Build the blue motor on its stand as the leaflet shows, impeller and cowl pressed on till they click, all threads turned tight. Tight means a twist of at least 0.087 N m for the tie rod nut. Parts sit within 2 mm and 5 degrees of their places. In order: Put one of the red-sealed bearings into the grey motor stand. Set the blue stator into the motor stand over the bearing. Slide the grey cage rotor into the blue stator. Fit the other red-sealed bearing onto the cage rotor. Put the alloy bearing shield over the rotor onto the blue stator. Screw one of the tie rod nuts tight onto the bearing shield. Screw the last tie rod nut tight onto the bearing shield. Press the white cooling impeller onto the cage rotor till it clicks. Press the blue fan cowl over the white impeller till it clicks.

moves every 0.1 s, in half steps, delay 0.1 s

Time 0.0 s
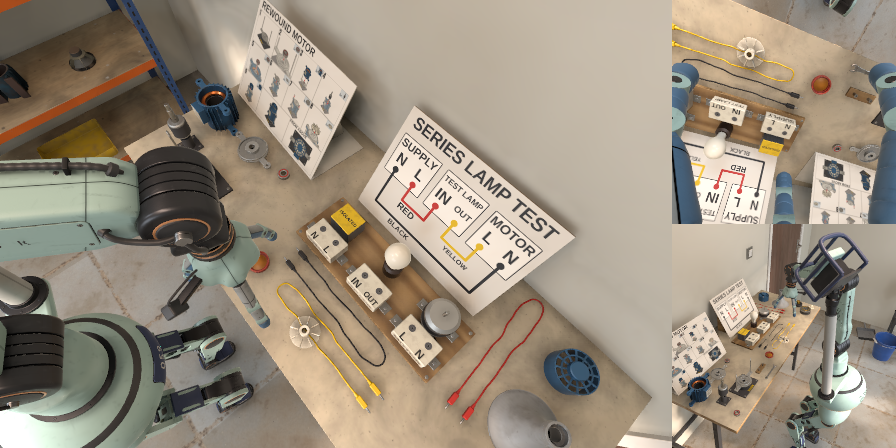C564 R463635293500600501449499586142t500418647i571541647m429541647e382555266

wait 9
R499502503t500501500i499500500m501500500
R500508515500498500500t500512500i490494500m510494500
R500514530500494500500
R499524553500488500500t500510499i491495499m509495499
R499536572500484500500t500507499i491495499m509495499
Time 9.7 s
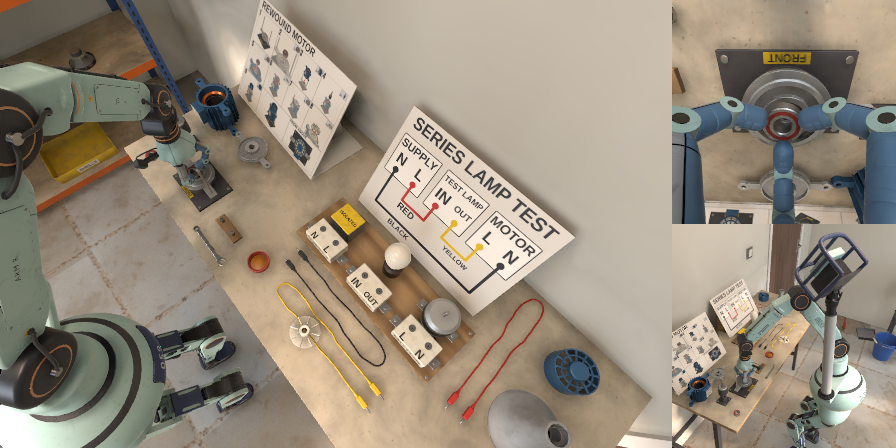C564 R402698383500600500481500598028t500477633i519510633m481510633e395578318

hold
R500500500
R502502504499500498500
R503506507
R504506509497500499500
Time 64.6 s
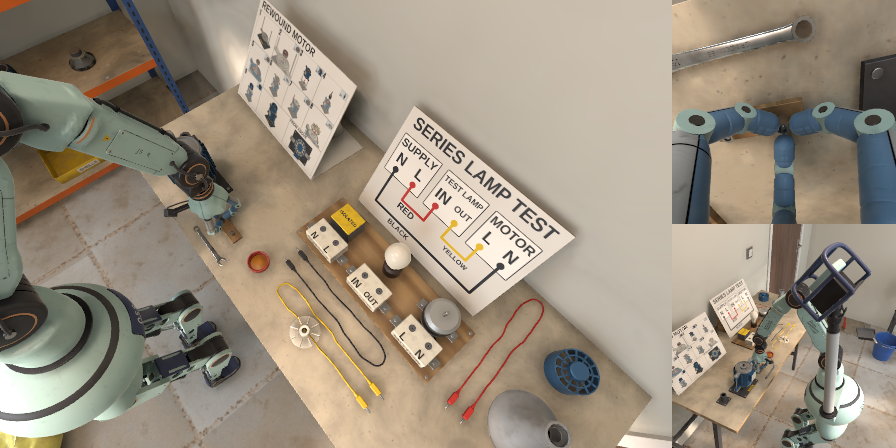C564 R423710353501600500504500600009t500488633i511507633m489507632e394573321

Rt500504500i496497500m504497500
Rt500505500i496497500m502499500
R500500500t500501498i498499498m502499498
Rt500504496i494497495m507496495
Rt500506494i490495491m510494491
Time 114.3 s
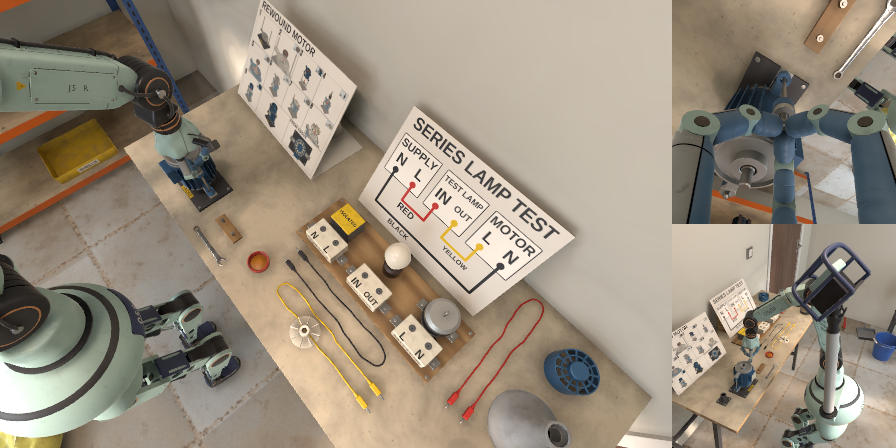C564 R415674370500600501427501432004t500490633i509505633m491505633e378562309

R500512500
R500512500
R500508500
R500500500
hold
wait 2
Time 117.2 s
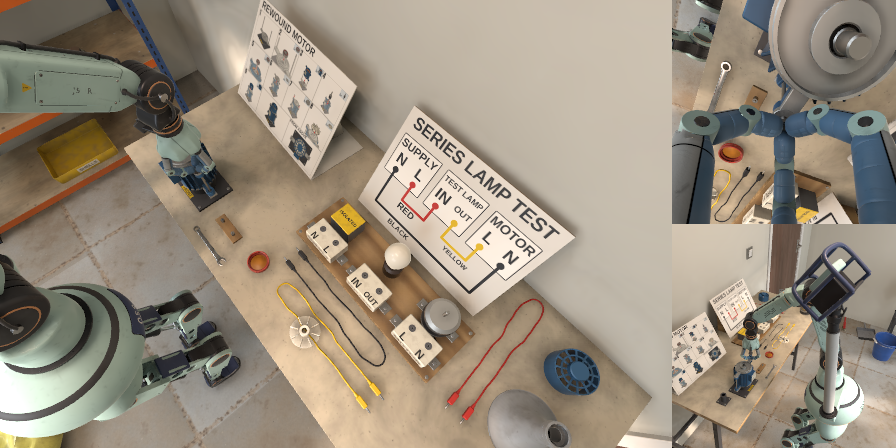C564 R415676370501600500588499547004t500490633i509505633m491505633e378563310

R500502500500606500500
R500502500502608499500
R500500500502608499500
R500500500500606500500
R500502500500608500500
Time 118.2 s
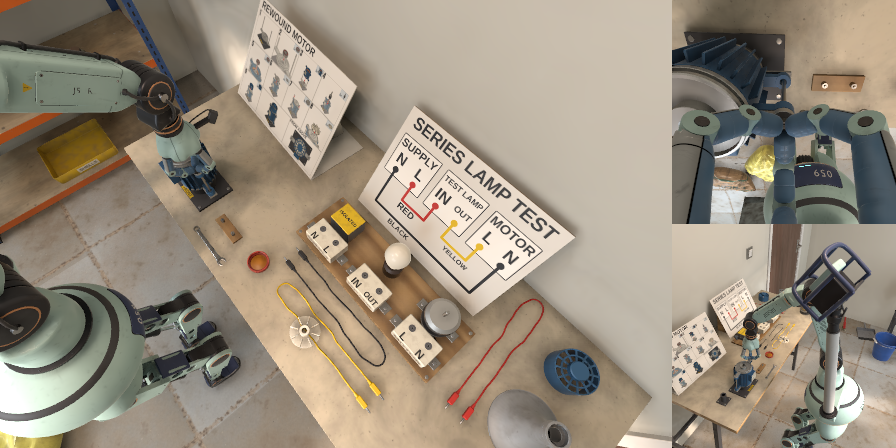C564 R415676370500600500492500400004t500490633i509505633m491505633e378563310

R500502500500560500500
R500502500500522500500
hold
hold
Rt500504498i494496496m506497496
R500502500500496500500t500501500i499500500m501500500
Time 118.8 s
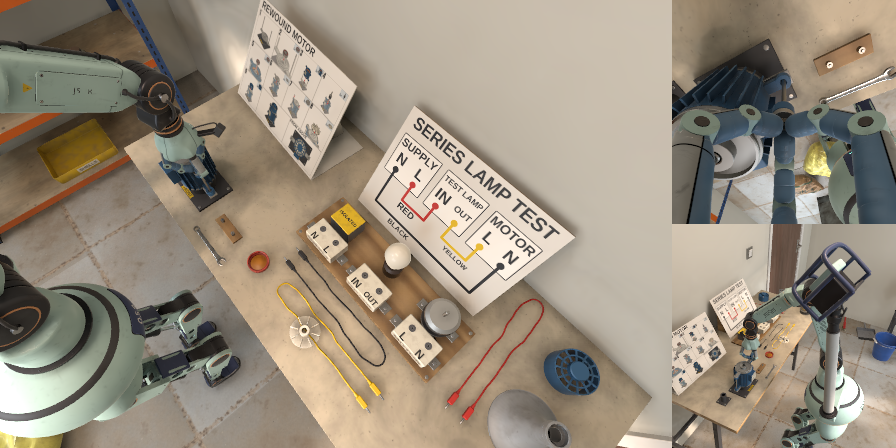C564 R415676370500600500474500404004t500490633i509505633m491505633e378563310

R500502500500484500500t500498500i502501500m498501500
R500502500500468500500t500495500i504502500m496502500
R500500500499438498500i504502500
R500500500499408498500
R498500501498396501500
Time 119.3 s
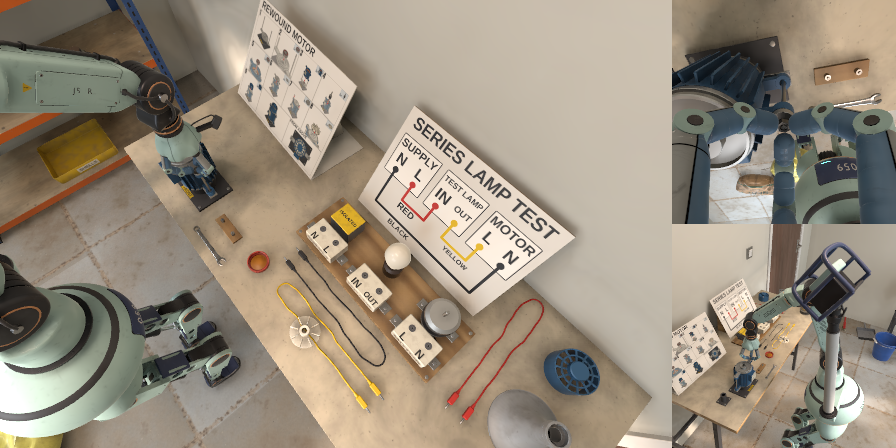C564 R415676370501600500519500402013t500485633i512507633m488507633e378563310

R500500500498394501500
R500500500500394500500t500500499
R500500500500392500500m500500499
R500500500498392501500
R500500500498394501500
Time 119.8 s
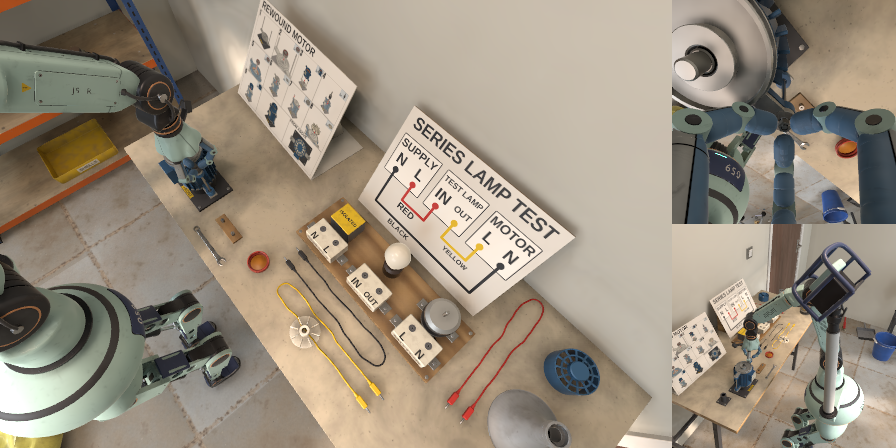C564 R415676370501600500597499474013t500485632i513507633m488507632e378563310

R500500500500394500500
R500500500500394500500
R500500500498394501500
R500500500498394501500
R501500502498394501500
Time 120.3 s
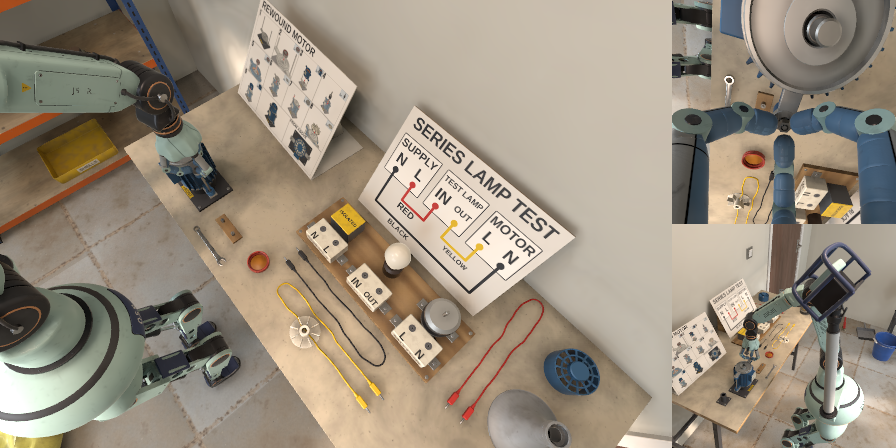C564 R415676370501600500572499569013t500485632i513507633m488507632e378563310

R500500500498394501500
R500500500500394500500
R500500500500394500500
R500500500498392501500
R500500500498392501500
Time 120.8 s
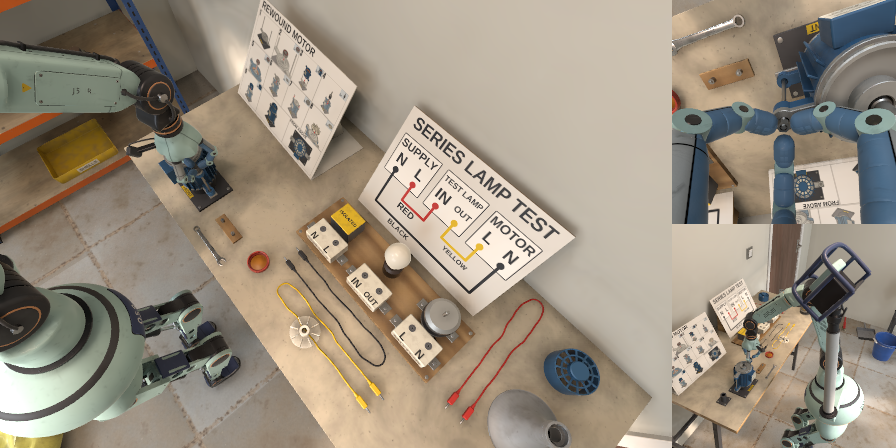C564 R415676370500600500490500600013t500485632i513507633m488507632e378563310

R500500500500392500500
R500500500500402500500
R500500500500440500500
R500500500500478500500
hold
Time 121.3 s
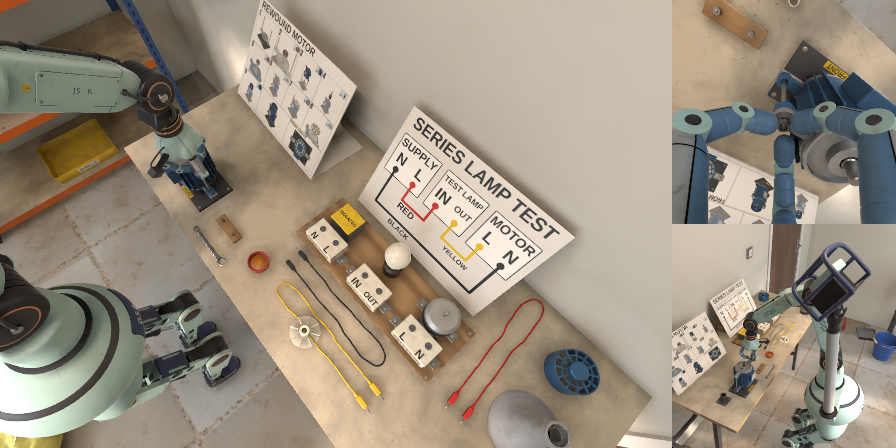C564 R415676370500600501429500571013t500485632i513507633m488507632e378563310

hold
R500500500500502500500t500505500i495497499m504498500
R500500500500504500500
R500500500500516500500t500505500i495497500m504498500
R500500500500532500500t500504500i496498500m504497500
R500500500500562500500t500500499i499500500m500499500
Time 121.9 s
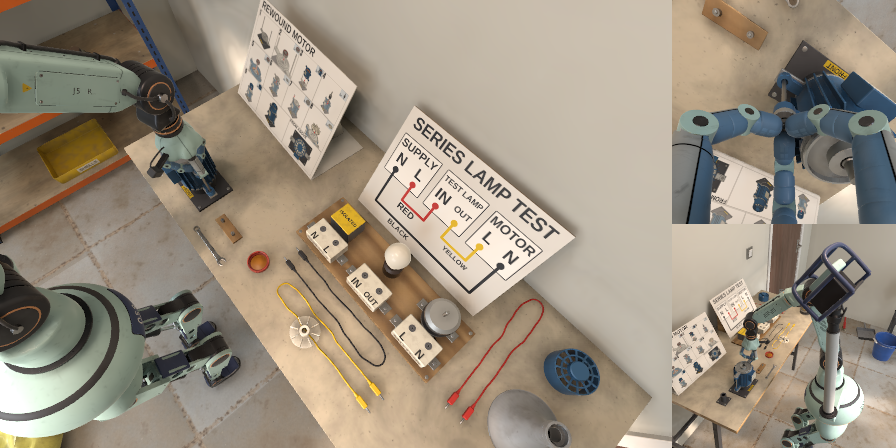C564 R415676370500600501439500579004t500490633i508505633m491505633e378563310

R500502500500592500500t500503497i495497496m505497496
R500502500500604500500t500507495i491494492m509495492
R500500500500606500500t500509493i488493489m513493489
R500500500500606500500
R500500500502606499500t500509494i488492489
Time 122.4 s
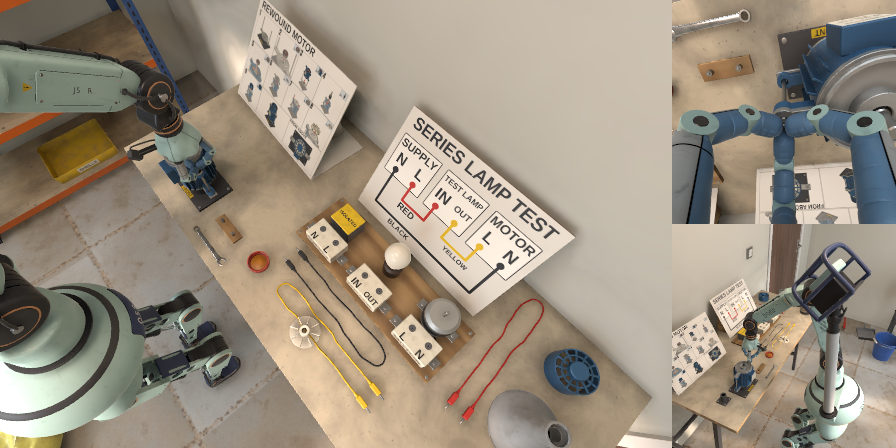C564 R415676370500600500519500598004t500490632i508505633m491505633e379563310

R500500500502606499500
R500500500502608499500
R500500500500608500500
R500500500500606500500
R500500500502606499500
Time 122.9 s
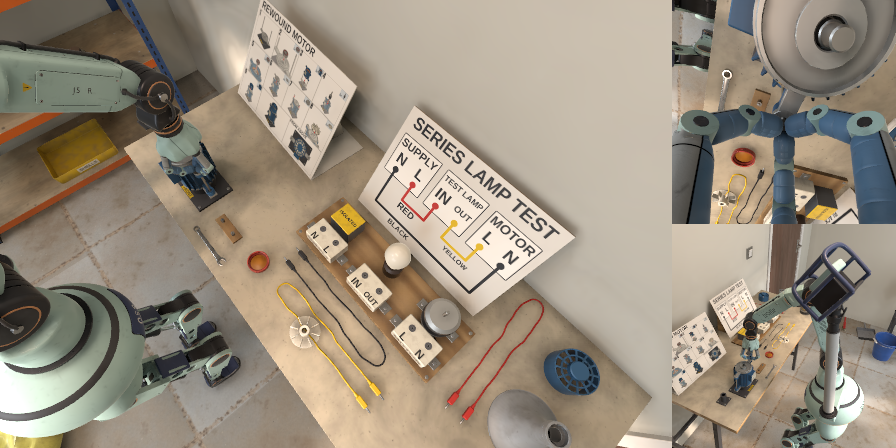C564 R415676370500600500597500526004t500490632i508505633m491505633e379563310

R500500500502606499500
R500500500502606499500
R500500500500606500500
R500500500500608500500
R500502500502608499500
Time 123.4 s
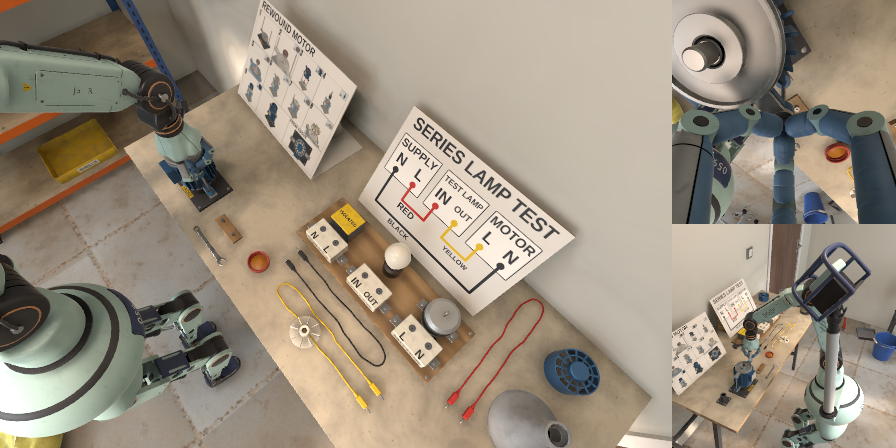C564 R415676370500600500580500440004t500490632i508505633m491505633e379563310

R498502501502606499500
R498500501500606500500
R498502501500608500500
R498502501502600499500
R498500501500562500500
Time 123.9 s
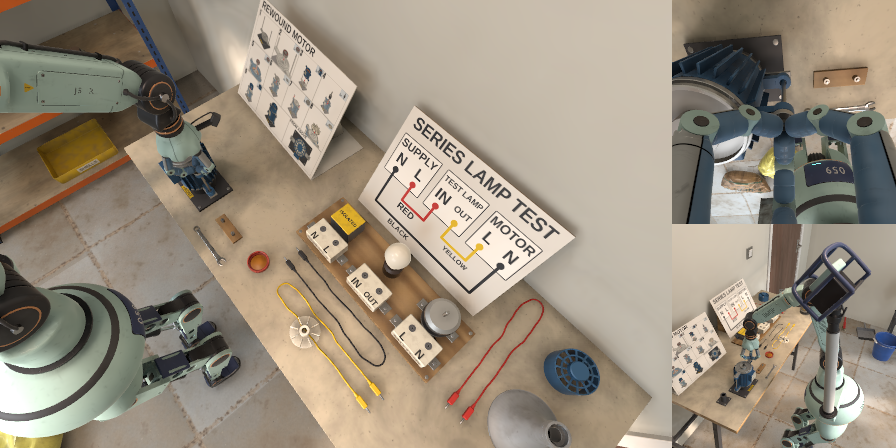C564 R415676370500600500491500400004t500490632i508505633m491505633e378563310

hold
hold
hold
Rt500504498i493496495m507496495
R498502501500496500500t500501500i499500500m501500500
R498502501500484500500t500498500i502501500m498501500
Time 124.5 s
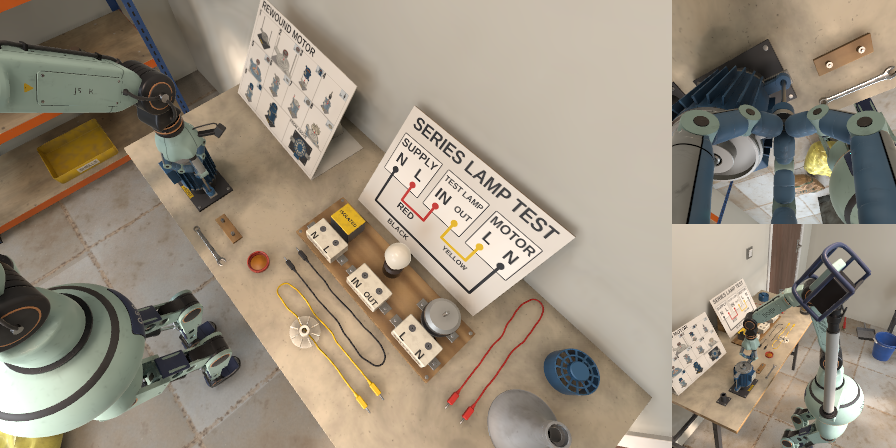C564 R415676370500600500474500404004t500490633i508505633m491505633e379563310

R498502501500468500500t500495500i504502500m496502500
R500500500500436500500
R500500500500408500500t500498500
R500500500500396500500
R500500500500394500500
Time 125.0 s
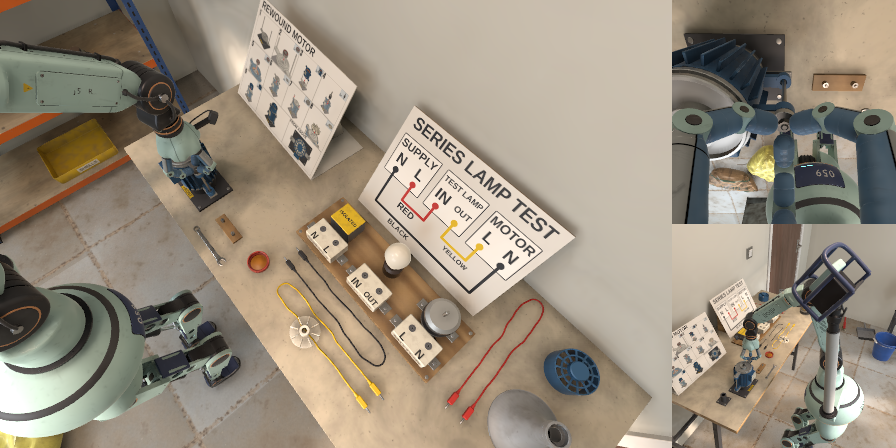C564 R415676370500600500548500412013t500486633i512507633m487507633e379563310

R500500500500392500500
R500500500500394500500
R500500500498394501500
R500500500498396501500
R500500500500392500500
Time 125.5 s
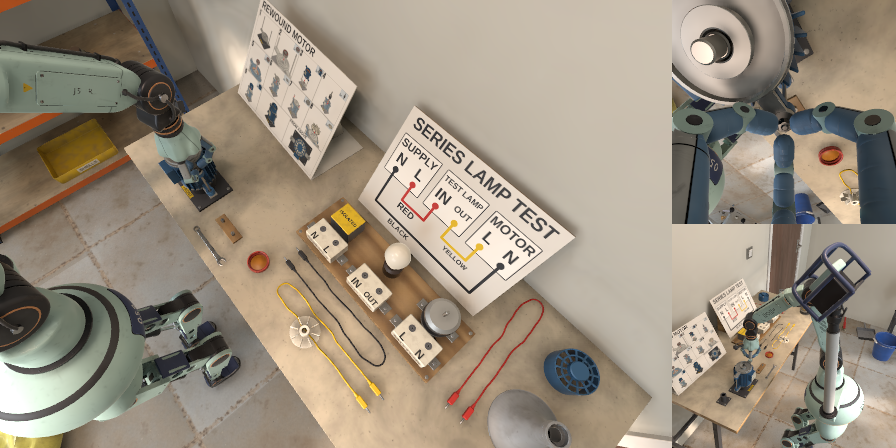C564 R415676370500600500600500494013t500486633i512507633m487507633e379563310

R500500500500392500500
R500500500500394500500
R500500500500392500500
R500500500498394501500
R500500500498394501500
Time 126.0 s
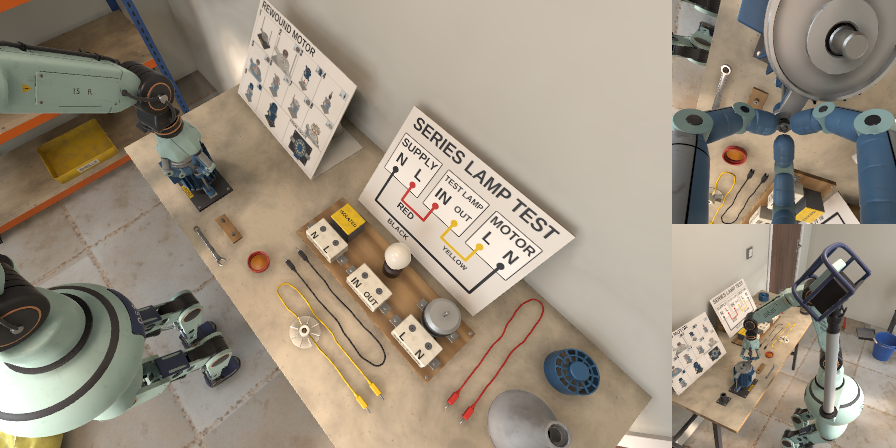C564 R415676370500600500566500575013t500486633i512507633m487507633e378563310

R501500502500392500500
R500500500500394500500
R500500500499394498500
R500500500499394498500
R500500500498394501500
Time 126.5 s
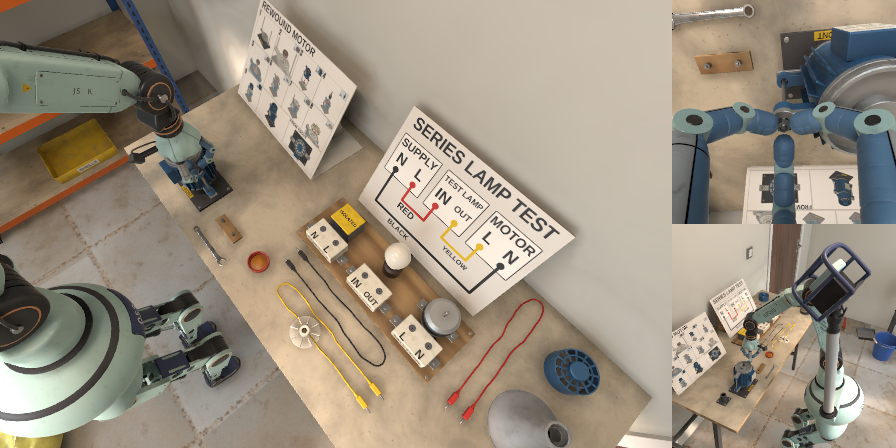C564 R415676370501600501461500592013t500486633i512507633m487507633e378563310

R500500500498402501500
R500500500500438500500
R500500500500478500500
hold
hold
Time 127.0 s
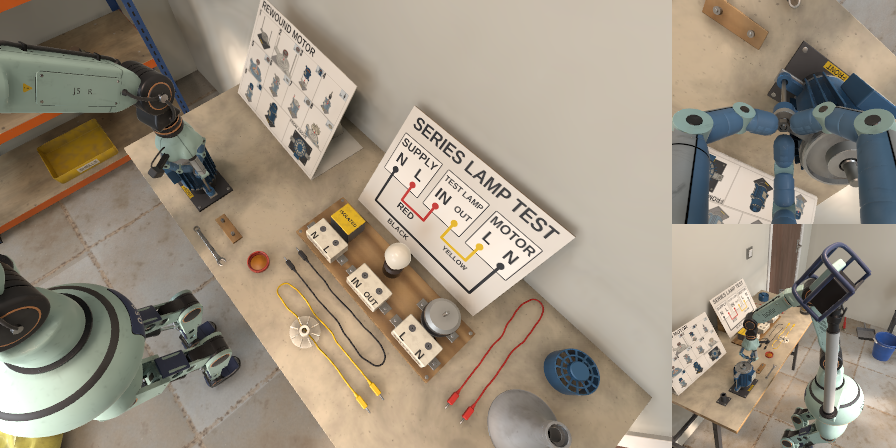C564 R415676370500600500430500571013t500486633i512507633m487507633e379563310

Rt500505500i495497500m505497500
R500500500500504500500
R500500500500516500500t500505500i495497499m505497499
R500500500500532500500t500500499m505497499
R500502500500562500500t500502498i496498497m503498498
R500502500500590500500t500504497i494497496m505497496
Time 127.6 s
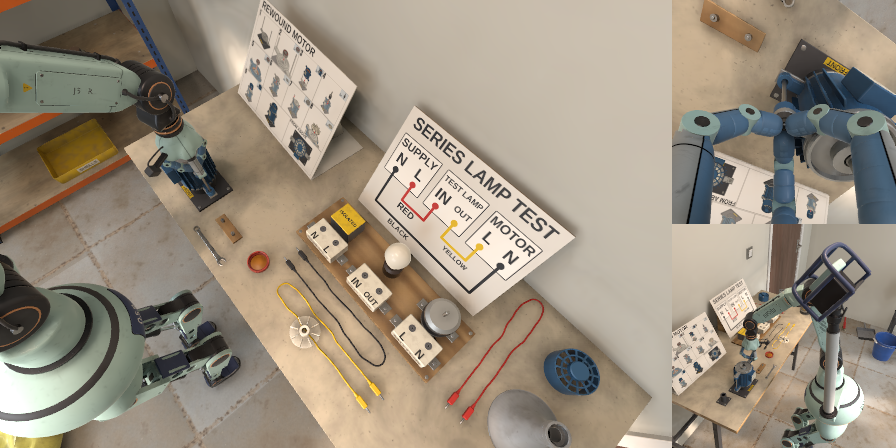C564 R415676370500600500445500583005t500489633i509505634m491505634e379563310

R500502500500602500500i494497495
R500502500502608499500t500505497i493496495m506497495
R500502500502608499500m507496494
R500502500500606500500t500506496i492495494m508496494
R500502500500606500500
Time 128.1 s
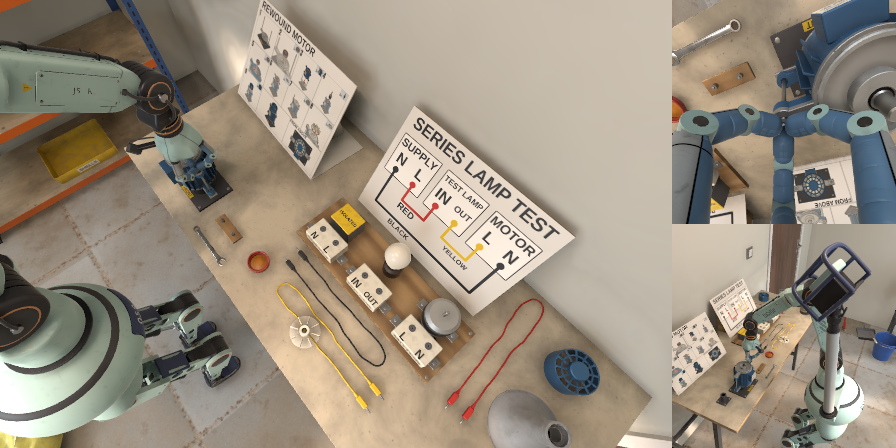C564 R415676370501600500539499592004t500490633i508505633m491505633e379563310

R500502500502608499500t500507496i491494493m509495493
R500502500502604499500t500507495i490494492m510495492
R500502500500604500500
R498502501500606500500t500508495i489493491m512494491
R498502501502608499500t500509494i488492490m512493490
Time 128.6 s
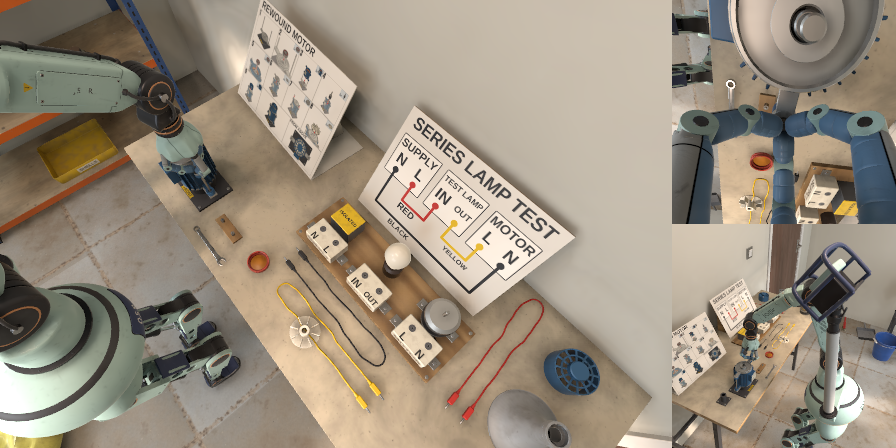C564 R415676370500600500599500517004t500490633i508505633m491505633e379563310

R500502500502608499500
R500502500502606499500i487491489m513493489
R498502501500606500500
R498502501500606500500
R500502500502606499500
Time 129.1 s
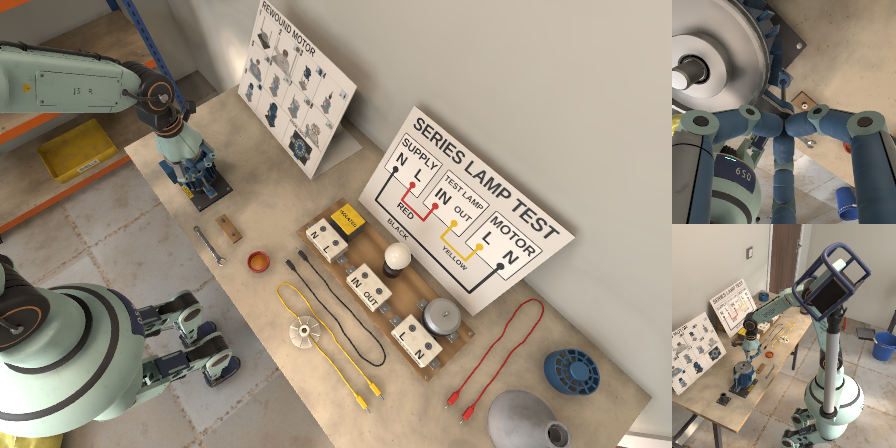C564 R415676370500600500557500418004t500490633i509505633m491505633e379563310

R500502500502606499500
R498502501500604500500
R498502501500598500500
R500502500500560500500
R500502500500520500500
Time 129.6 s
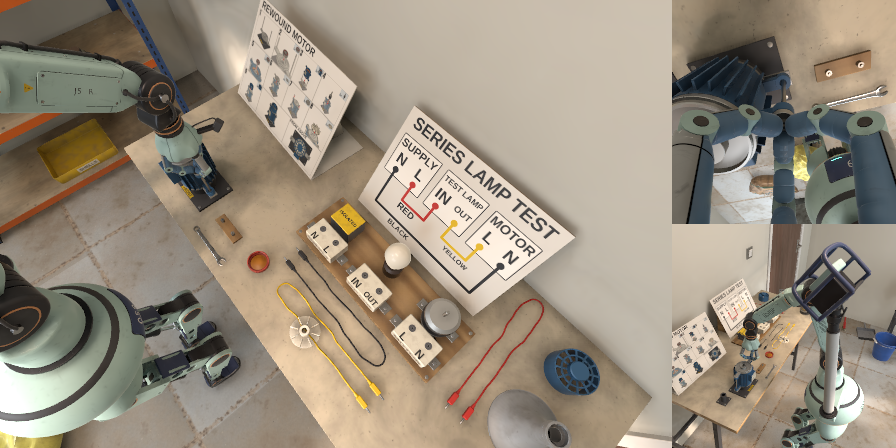C564 R415676370500600500475500403004t500490633i509505633m491505633e379563310

hold
hold
Rt500507495i490493492m510495492
R498502501500494500500t500502499i496498498m504498498
R500502500500484500500t500499500i501500500m499501500
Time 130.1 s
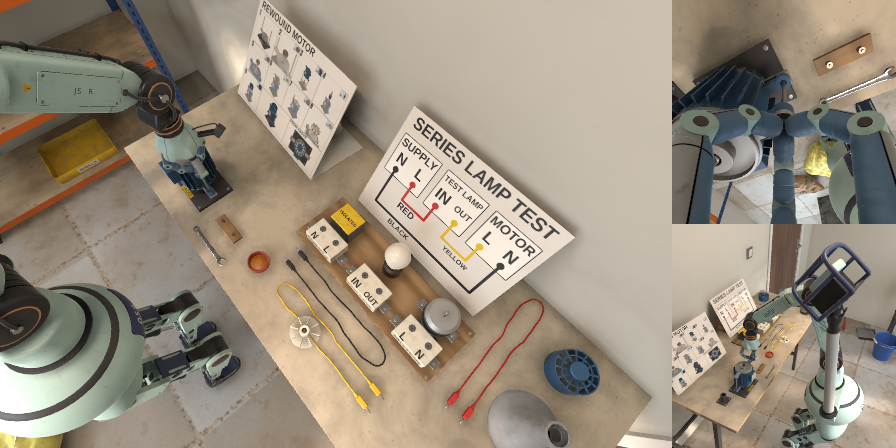C564 R415676370500600500475500403004t500490633i509505633m491505633e379563310

R500502500500468500500t500496500i503502500m497502500
R500502500500434500500t500495500i504502500m496502500
R501500502500402500500t500497500
R500500500500390500500i502501500m498501500
R500500500500390500500
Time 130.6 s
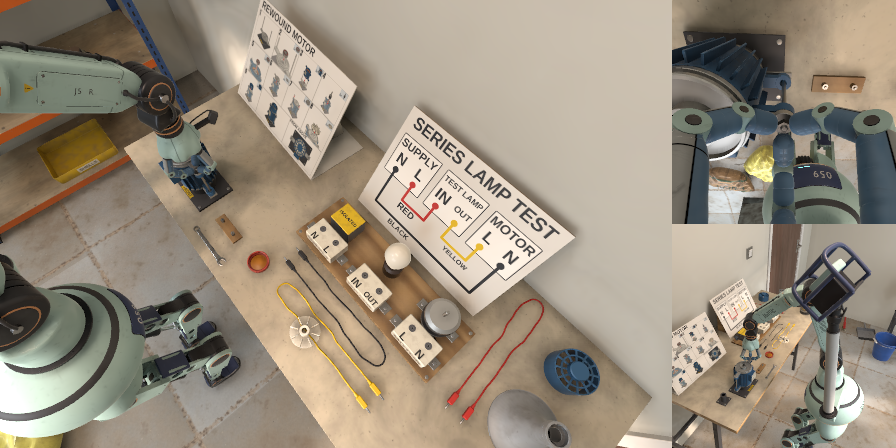C564 R415677370500600501551500414013t500485633i512507633m487507633e379563310

R500500500498390501500
R500500500498390501500
R500500500500388500500
R500500500500388500500
R500500500500390500500
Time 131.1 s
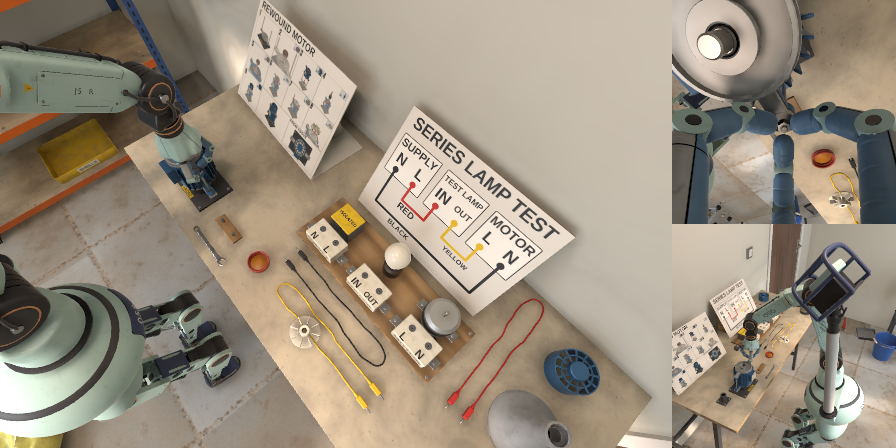C564 R415677370500600500600500493013t500485633i513507633m487507633e379563310

R500500500500390500500
R500500500498388501500
R500500500498388501500
R500500500500388500500
R500500500500388500500
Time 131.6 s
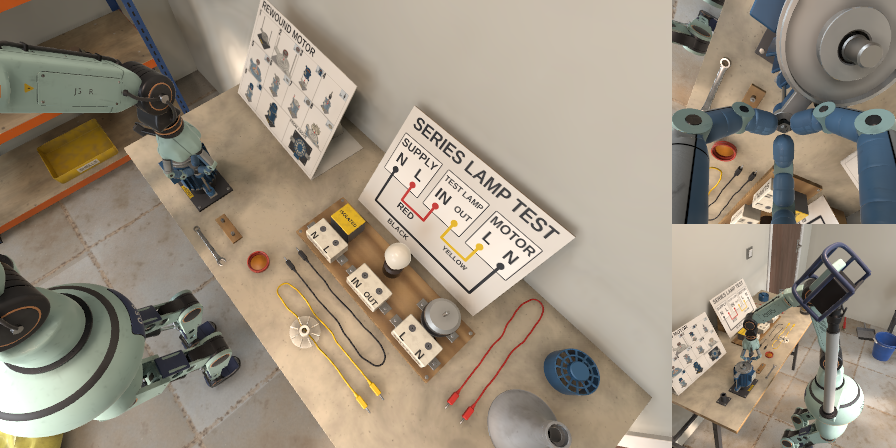C564 R415677370500600501546499589013t500485633i513507633m487507633e379563310

R500500500498388501500
R500500500498388501500
R500500500500388500500
R500500500500388500500
R500500500499388498500
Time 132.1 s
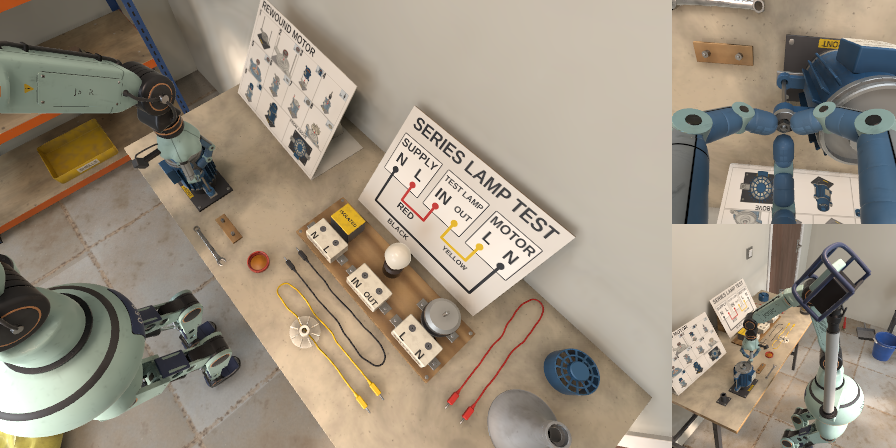C564 R415677370500600501454500589013t500485633i513507633m487507633e379563310

R500500500499388498500
R500500500498388501500
R500500500498390501500
R500500500500388500500
R500500500500396500500
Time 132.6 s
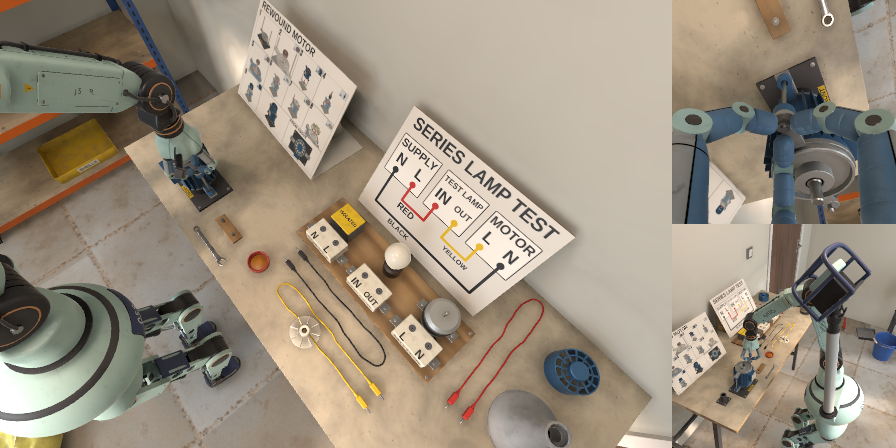C564 R415677370500600501400500493013t500485633i513507633m487507633e379563310

R500500500500436500500
hold
R500500500500496500500
hold
hold
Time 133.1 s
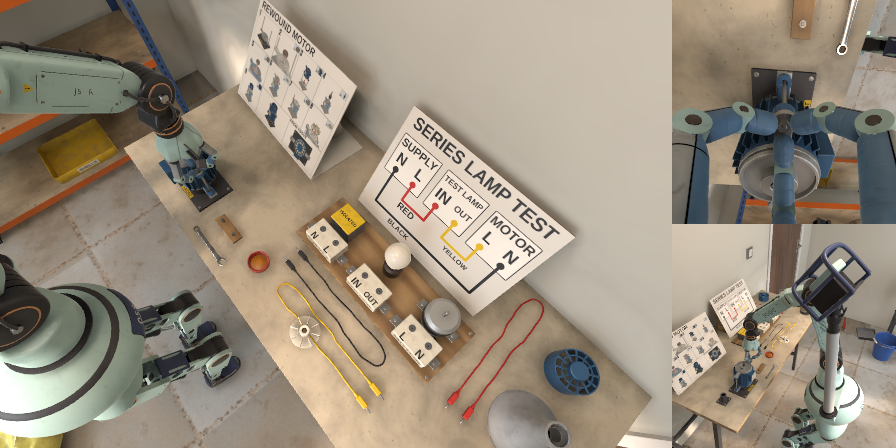C564 R415677370500600500403500474013t500485633i513507633m487507633e379563310

R500500500500502500500t500505500i495497500m505498500
R500500500500506500500
R500500500500516500500t500505500i495497499m505497499
R500500500500530500500t500500499i497498499m505497499
R500500500500564500500t500502498i496498497m503498497
R500502500500596500500t500504497i494497496m505497496
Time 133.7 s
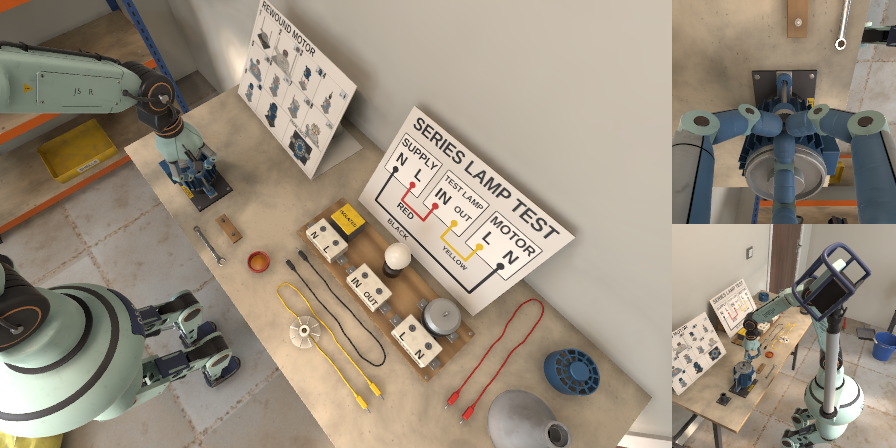C564 R415676370500600500400500493005t500489633i509505634m491505634e379563310

R500502500500610500500
R500500500500612500500i494496496m506497496
R500500500500610500500t500505497i494496495m507497495
R500500500502614499500i493495495
R500500500502612499500t500506496i493495494m509496494
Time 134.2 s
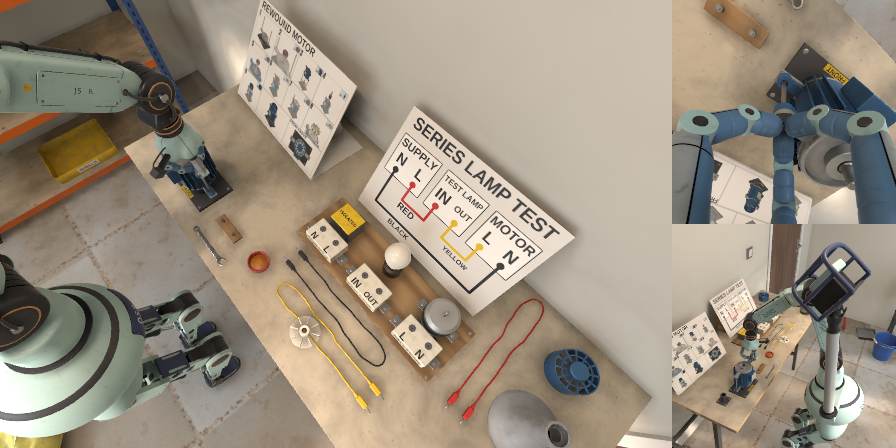C564 R415677370500600500444500583004t500490632i508505633m491505633e378563310

R500500500500610500500i492494493m509495493
R500500500500610500500
R500500500502612499500t500507495i491493492m511495492
R500500500502612499500
R500500500500610500500t500508494i489493491m512494490
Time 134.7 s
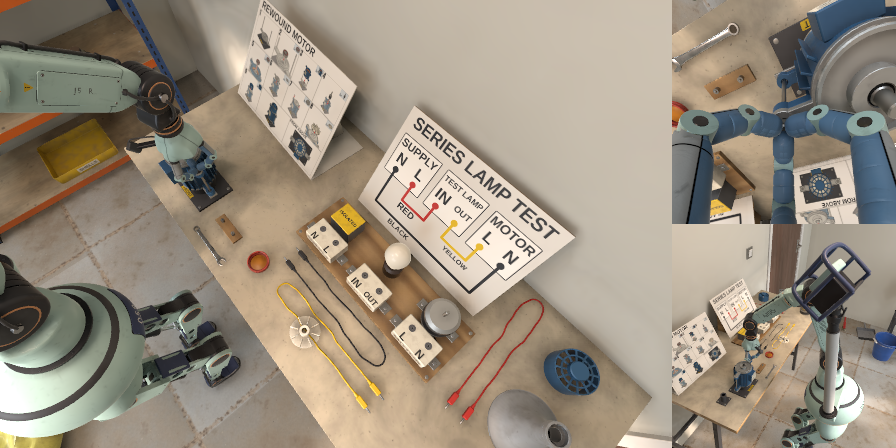C564 R415677370501600500545499589004t500490632i508505633m491505633e379563310

R500500500500610500500
R500500500502612499500t500509494i488492490m513493489
R500500500502612499500
R500500500502610499500
R500500500502612499500
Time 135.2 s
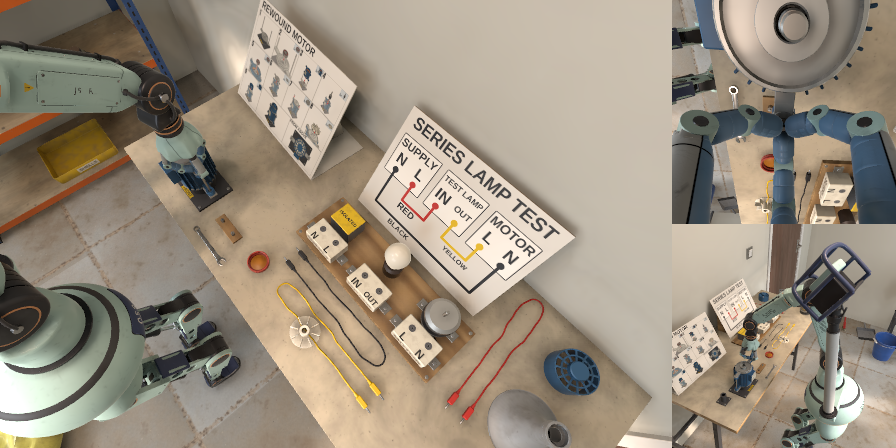C564 R415677370501600500600499494004t500490632i508505633m491505633e379563310

R500500500502612499500
R500500500500612500500
R498500501500612500500
R498500501502612499500
R498500501502612499500
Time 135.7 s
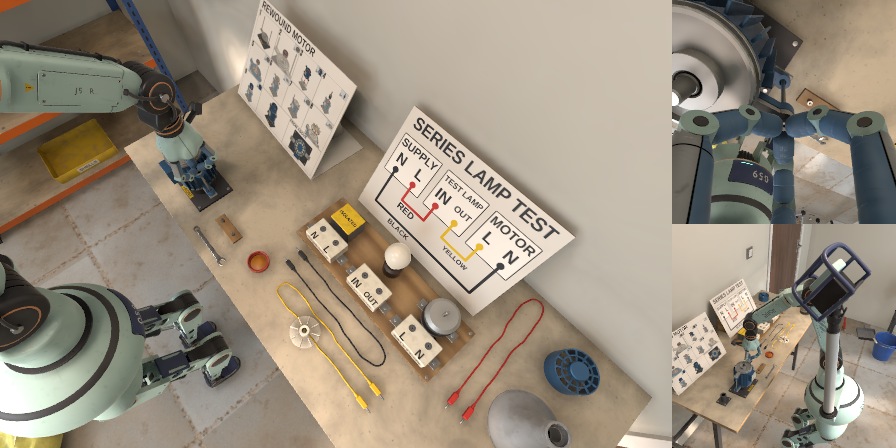C564 R415677370500600500552500415004t500490632i508506633m491505633e379563310

R498500501502612499500
R498500501500604500500
R498500501500564500500
R498500501500522500500
hold
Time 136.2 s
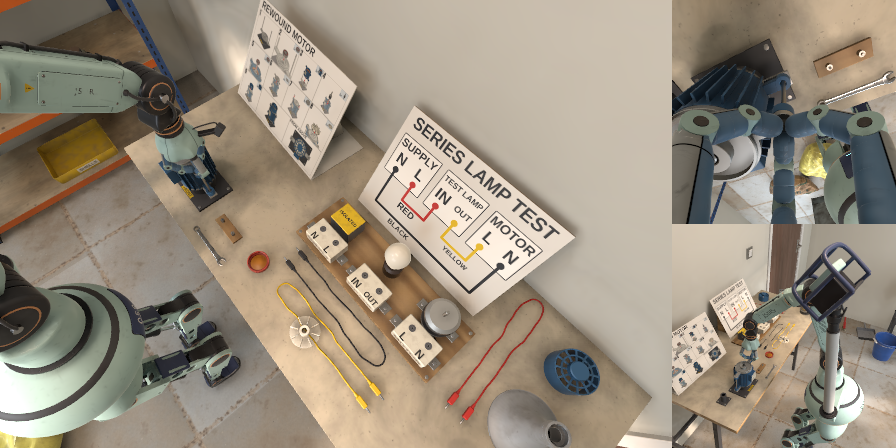C564 R415677370500600500473500404004t500490633i508505633m491505633e379563310

hold
Rt500505497i494495495m507496495
R498500501500496500500t500499500i499500500m501500500
R498500501500484500500t500498500i502501500m498501500
R498500501500468500500t500495500i504502500m496502500
R500500500500436500500t500496500
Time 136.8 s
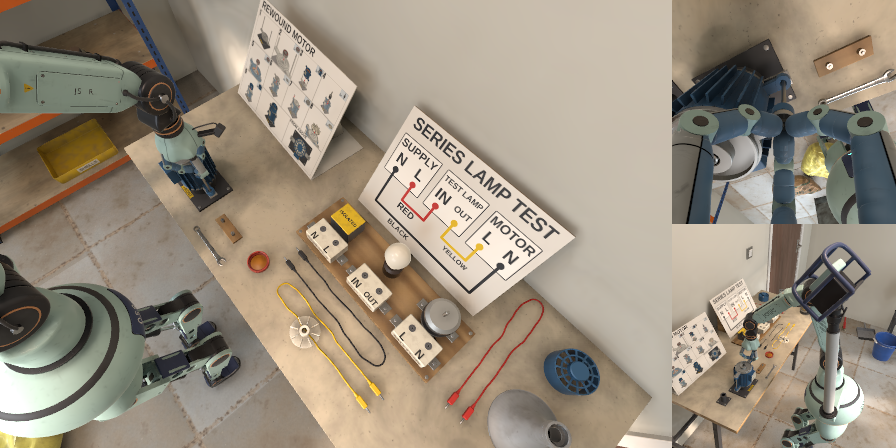C564 R415677370500600500485500401008t500488633i510506633m490506633e379563310

R500500500500406500500i503502500
R500500500498396501500i502501500
R500500500498396501500
R500500500500396500500
R500500500500394500500
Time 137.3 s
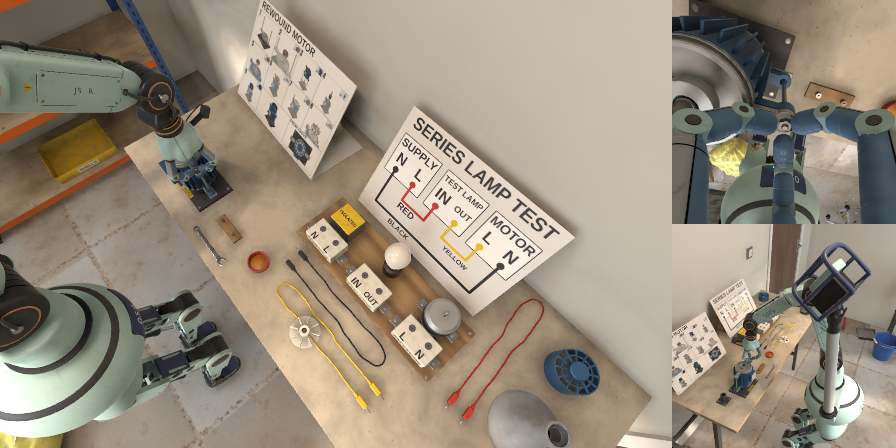C564 R415677370500600500564500424014t500485633i513508633m487507633e379563310

R500500500500394500500i500499499
R500500500498394501500
R502500499498392501500
R500500500500392500500
R500500500500394500500
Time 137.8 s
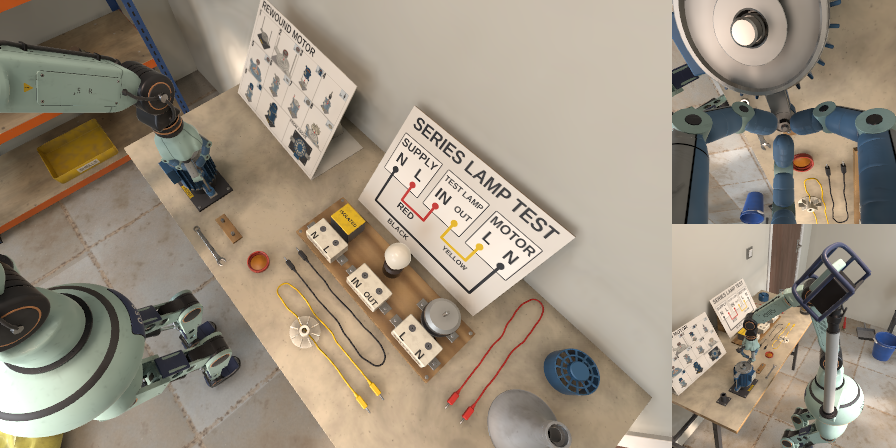C564 R415677370501600500599499515013t500485633i513507632m487507633e378563310

R500500500498394501500
R500500500498392501500
R501500502500392500500
R500500500500396500500
R500500500498394501500
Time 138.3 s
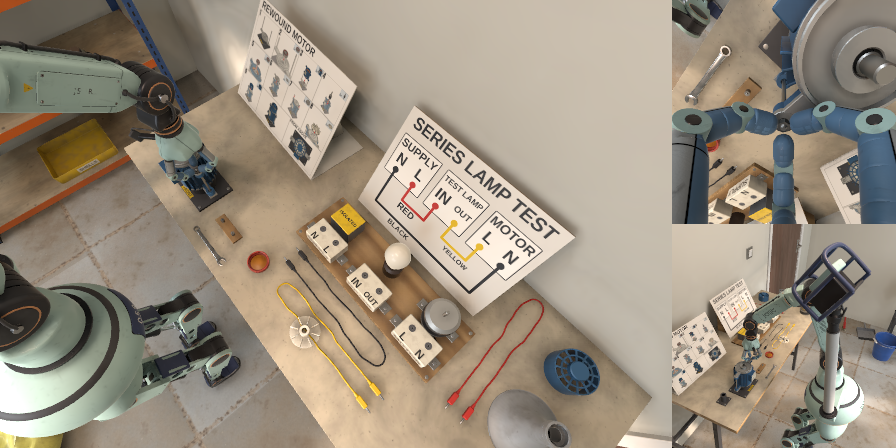C564 R415677370501600501540499592013t500485633i513507632m487507633e378563310

R500500500498394501500
R500500500500394500500
R500500500500394500500
R500500500500402500500
R500500500500438500500
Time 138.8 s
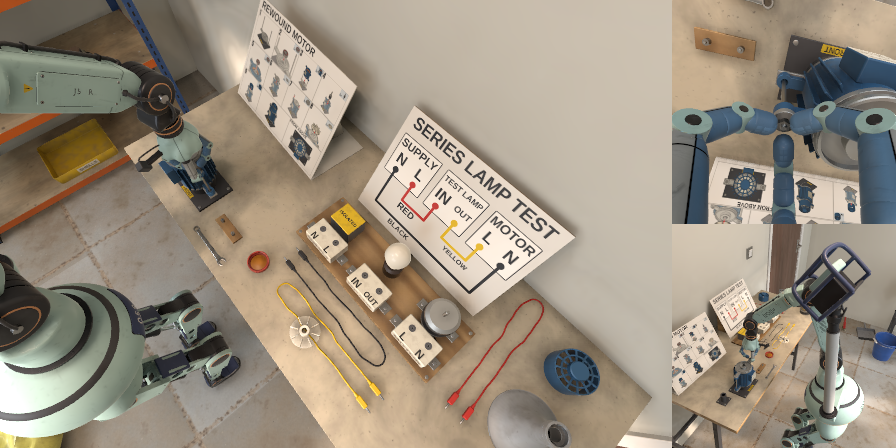C564 R415677370500600501437500578013t500485633i513507632m487507633e379563310

R500500500
hold
hold
Rt500505500i496498500m505497499
R500500500499504498500
R500500500500514500500t500505500i496498500m505498499
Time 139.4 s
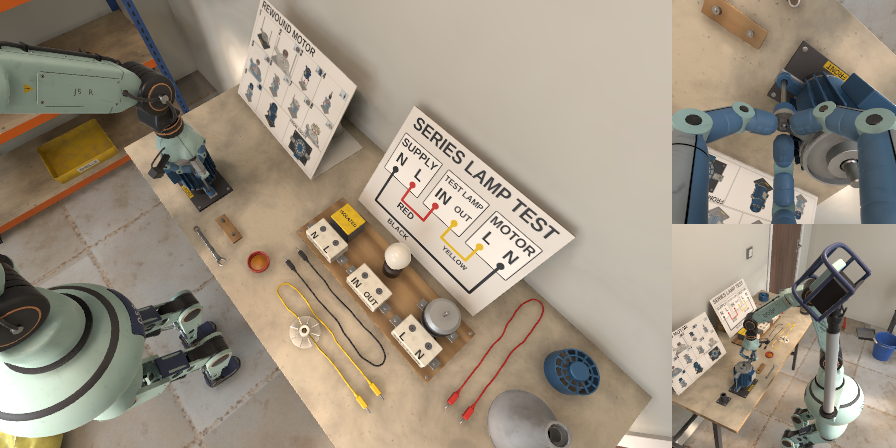C564 R415677370500600501430500572009t500488633i511506632m489506633e379563310

R500500500500532500500t500505500i496498500m505498500
R500500500500562500500t500500499i496498500m501500500
R498502501500592500500t500502498i497498498m503498498
R500502500500604500500t500506495i493496493m508495493
R500502500500608500500t500509493i489494489m513493489
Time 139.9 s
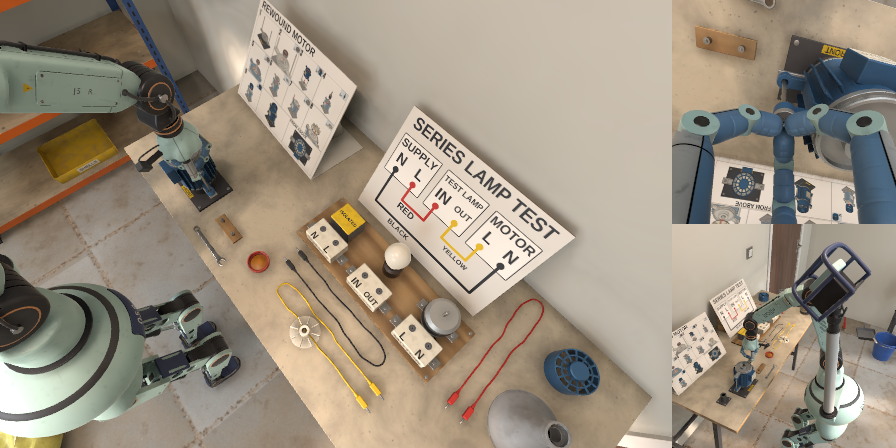C564 R415677370501600500479500598004t500489633i508505633m491505633e379563310

R500500500502606499500t500510493i488493489m513493488
R500500500502604499500
R500500500502608499500
R500500500500608500500
R500500500501606502500
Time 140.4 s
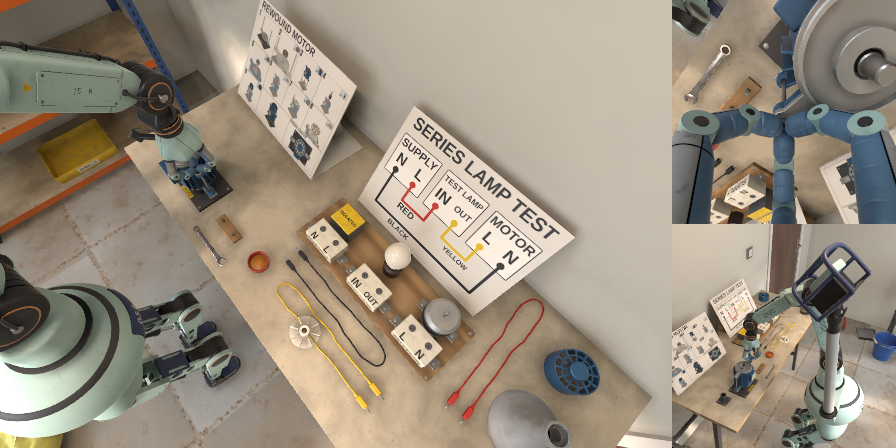C564 R415677370501600500572499569004t500490633i509505633m491505633e379563310

R500500500502606499500
R500500500502608499500
R500500500502608499500
R500500500500606500500
R500500500500606500500
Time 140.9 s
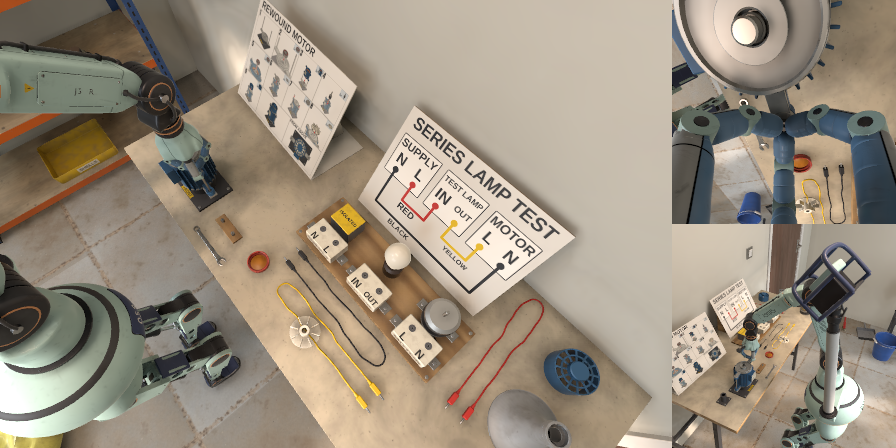C564 R415677370500600500594500466004t500490633i509505633m491505633e379563310

R500500500502606499500
R500500500502608499500
R500500500500606500500
R500500500500604500500
R498500501502606499500
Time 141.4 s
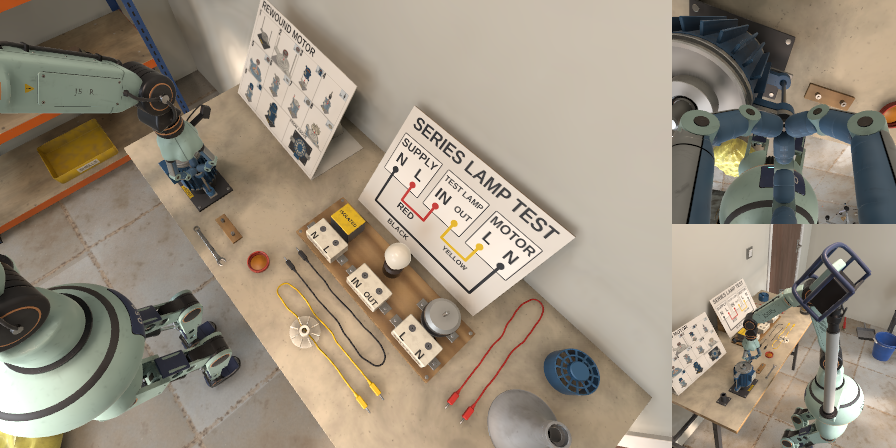C564 R415677370500600500531500405004t500490633i509505633m491505633e379563310

R498500501502600499500t500509494m514492488
R498500501500562500500
R498500501498522501500
hold
hold
